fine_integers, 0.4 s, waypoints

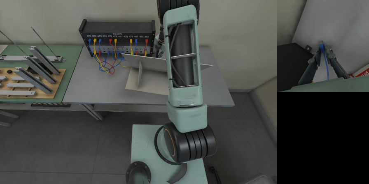R 659 2 785, 26 2 -96, -68 -71 -20, 16. Base. Camera -14 137 1406, 49 1 -87, 3 -100 0
65911,185,78546,-27754,11386,-3598,1612,0,0,0

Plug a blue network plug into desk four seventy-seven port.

64467,-1952,78745,-27452,12254,-3663,0,10,5,-4
